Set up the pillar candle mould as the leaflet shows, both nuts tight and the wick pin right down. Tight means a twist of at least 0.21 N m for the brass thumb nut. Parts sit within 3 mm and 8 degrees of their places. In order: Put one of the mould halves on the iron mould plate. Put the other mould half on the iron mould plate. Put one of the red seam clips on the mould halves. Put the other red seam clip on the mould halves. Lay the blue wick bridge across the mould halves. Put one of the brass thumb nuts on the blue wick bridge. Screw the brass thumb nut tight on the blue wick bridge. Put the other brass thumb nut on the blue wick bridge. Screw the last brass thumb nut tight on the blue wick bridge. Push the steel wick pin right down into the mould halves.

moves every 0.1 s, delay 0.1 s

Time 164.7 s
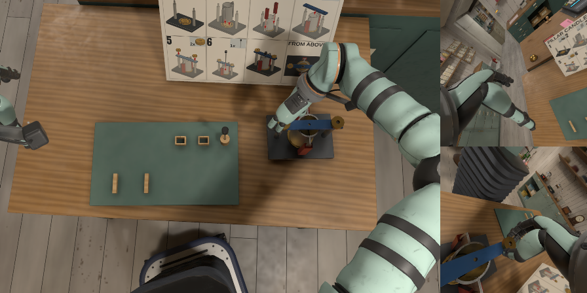C577 R538706311500600500414500449021t511523604i521556605m505556605e583632265 L433619291500600500532500405081t513510603i518411604m503410605e384581219

R499498499501531500500
R499498499501531500500t510534484
R499498499500531500500
R499498500500527501500t513534484
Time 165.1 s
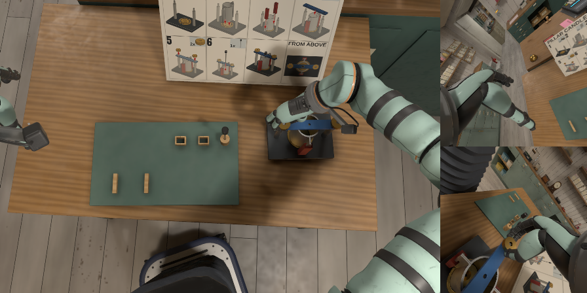C577 R538706311500600500400500492021t508523604i521555605m506557605e590630258 L433619291500600500532500405081t513510603i518411604m503410605e384581219

R500498499501521501500
R500497499500514500500t516534484m498483492
R500497498500506500500
Rt518533485i496483494m499485493
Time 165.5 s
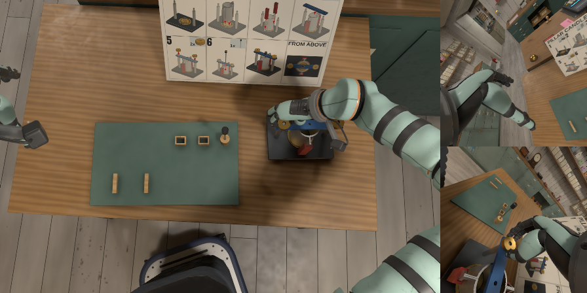C577 R538706311500600500403500524019t506524603i521555605m506556605e593627253 L433619292500600500532500405081t513510603i518411604m503410605e384581219

hold
hold
R499497497500496500500t510517495i498491497m499492497
R499497497500491500500t499500500i500499500m499500500
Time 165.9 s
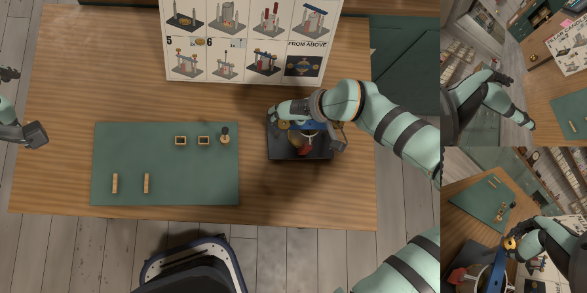C577 R538706312499600500403499524019t506524604i521556605m506555605e593626253 L433619292500600500532500405081t513510603i518411604m503410605e384581219

R499498497500490499500t499499500i500501500m500501500
R499498498501491499500t500499500i500501500m500501500
R500498498500493500500t501499500i500502500m501502500
R500498498500495500500t501498500i500502500m500502500
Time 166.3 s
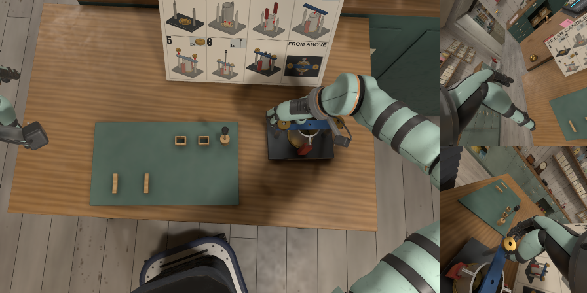C577 R538706311500600500401500511024t505521604i521558606m505557605e592628255 L433619291500600500532500405081t513510603i518411604m503410605e384581219

R499498498500496500500t503492500i500508500m501508500
Rt505493501i499506500m500509500
Rt505496501i499503500m500505500
Rt504499500m500499500
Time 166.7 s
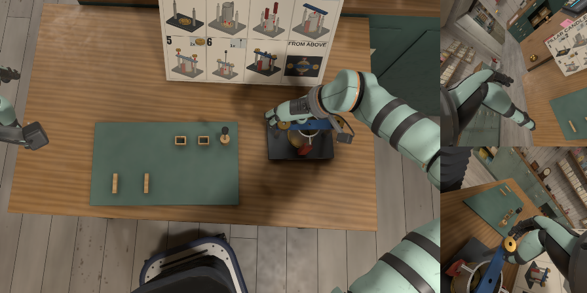C577 R538706311500600500400500505036t508516604i521564606m505565605e591629256 L433619291500600500532500405081t513510603i518411604m503410605e384581219

hold
hold
R500493499t501500500
R500488499
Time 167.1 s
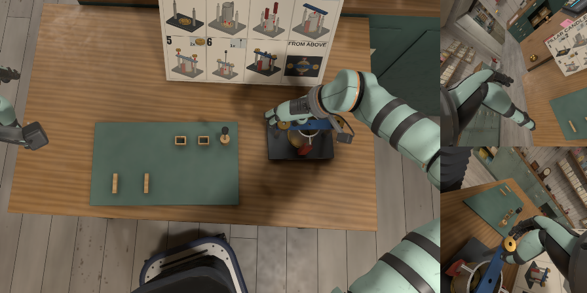C577 R538706311500600500400500505037t512515604i520564606m505564605e591628256 L433619291500600500532500405081t513510603i518411604m503410605e384581219

R499486498
R499487498
R499491499
hold
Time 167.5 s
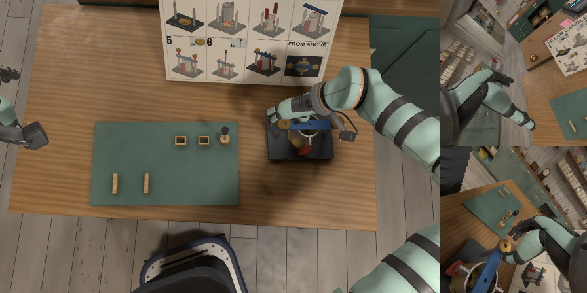C577 R538701311500600500400500505037t512515604i520564606m505564605e592626254 L433619291500600500532500405081t513510603i518411604m503410605e384581219

hold
hold
Rt500499500i499501500
Rt500494501i498507501m499493497
Rt500485501i496516500m499479483
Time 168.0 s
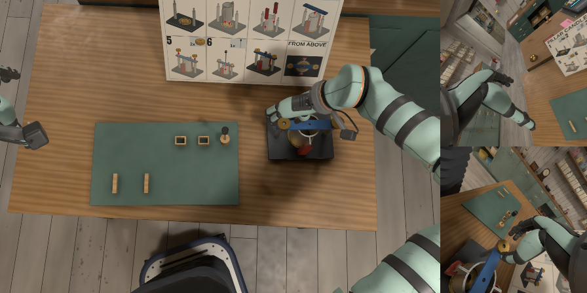C577 R538701311500600500400500505037t512514604i520565606m505564605e592626255 L433619291500600500532500405081t513510603i518411604m503410605e384581219

Rt500479499i494519499m500474466
Rt501481498i495517497m500483467
Rm501494477
hold
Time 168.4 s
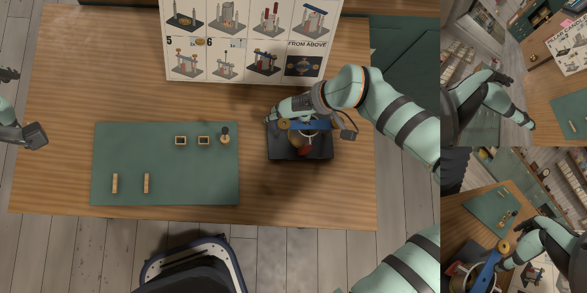C577 R538701311500600500400500505056t513493604i514586605m505537570e592626255 L433619291500600500532500405081t513510603i518411604m503410605e384581219

Rm500499495
Rm500500497
hold
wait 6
R492496498t499505501i499489501
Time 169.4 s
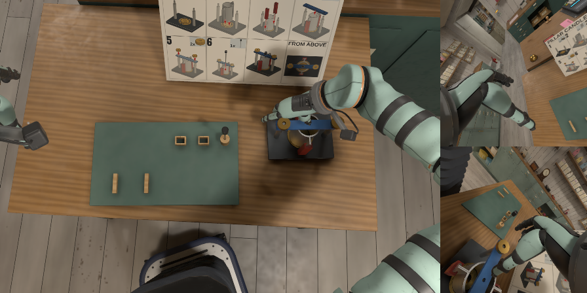C577 R538701311500600500400500505061t513489603i513589604m505537562e592626255 L433619291500600500532500405081t513510603i518411604m503410605e384581219

R483495497500502500500t499510501i499484502
R470494495500505500500t500513501i500484501
R456494494500506500500t500513500i500487500
R447496493500507500500t500511500i500488500e485501518
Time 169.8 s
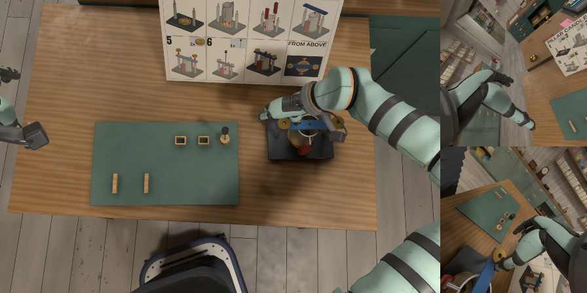C577 R528699310500600500400500510041t513501605i513572605m505537562e589626258 L433619291500600500532500405081t513510603i518411604m503410605e384581219

R445498493501507500500t500512500i500489500e481500521
R454501493501506500500t500512500i500495500
R468505494500504500500t500510500i500496500
R483506496500502501500t500501499i500495499
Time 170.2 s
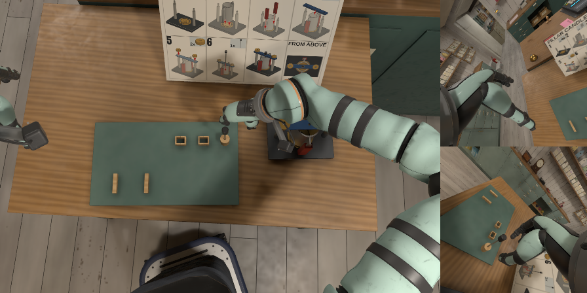C577 R508700308501600500402501518023t513513605i513561605m505537562e583626264 L433619291500600500532500405081t513510603i518411604m503410605e384581219

R494505498t501511497i502483496m500500498
R499502498t500502500i500499500m500500501
Rt501510499i501494499m500500499
Rt499498501i499508502m500500501
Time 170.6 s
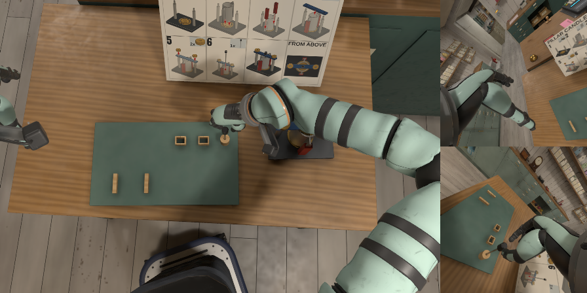C577 R504702308500600500402500520011t513522604i514553604m505537562e581628267 L433619291500600500532500405081t513510603i518411604m503410605e384581219

hold
hold
hold
hold
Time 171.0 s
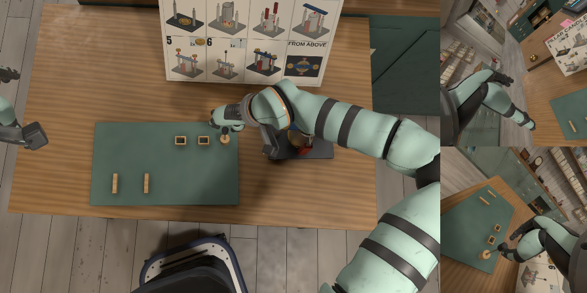C577 R504702308500600500402500520014t513521604i513558605m505537562e581628267 L433619291500600500532500405081t513510603i518411604m503410605e384581219

hold
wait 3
R500504499
R500509499
R500509498
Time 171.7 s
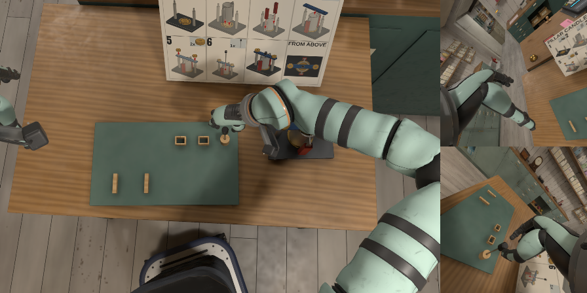C577 R504704308500600500402500520015t513520604i513559605m505537562e581629267 L433619291500600500532500405081t513510603i518411604m503410605e384581219

R499507498
R499505499
R500503499
hold
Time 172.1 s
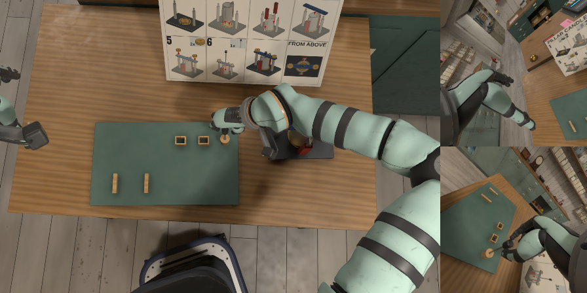C577 R504707308500600500402500520015t513520604i513559605m505537562e580631268 L433619291500600500532500405081t513510603i518411604m503410605e384581219

hold
Rt500503500i500497500
Rt500505500i500495500
Ri500495500
Rt500504500i500494500
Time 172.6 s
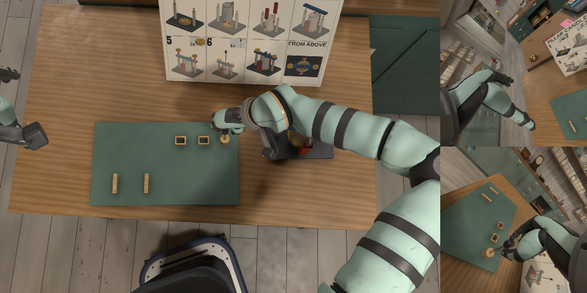C577 R504708308500600500402500520012t513522604i513556606m505537562e580631268 L433619291500600500532500405081t513510603i518411604m503410605e384581219

Rt500503500i500494500
Rt500503500i500494500
Rt500501500i500497499
Rt500506498i501493497m500500499
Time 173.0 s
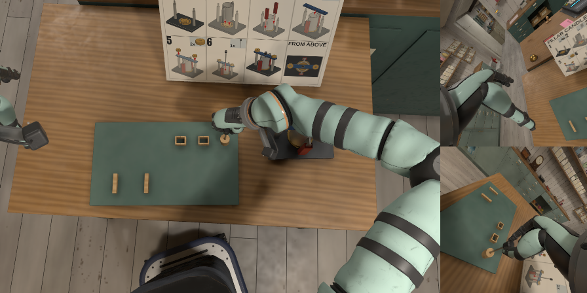C577 R504708308500600500402500520006t513525605i513551606m505537562e580631268 L433619291500600500532500405081t513510603i518411604m503410605e384581219

Rt501512496i502489495m500500497
Rt501514495i502488495
Ri502488496m500500497
Rm500500497
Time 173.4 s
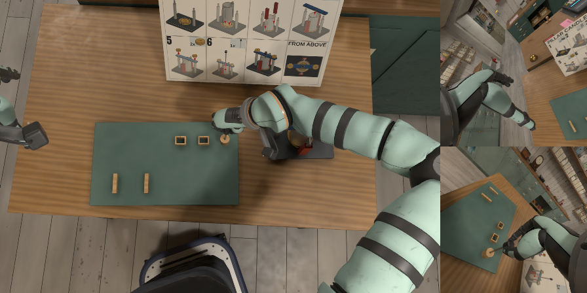C577 R504708308500600500402500520004t513526604i513549605m505537560e580631268 L433619291500600500532500405081t513510603i518411604m503410605e384581219

hold
Rm500500497
hold
R499497499
R499493498m500500498
R500486498
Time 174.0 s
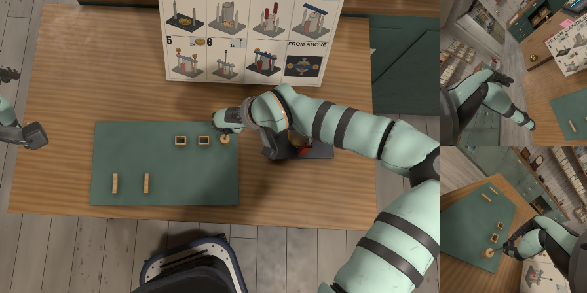C577 R504707308500600500402500520004t512527604i513550605m505537556e580631268 L433619291500600500532500405081t513510603i518411604m503410605e384581219

R501473498
R501461498m500501498
R508451499500497500500
R518444501500494500500
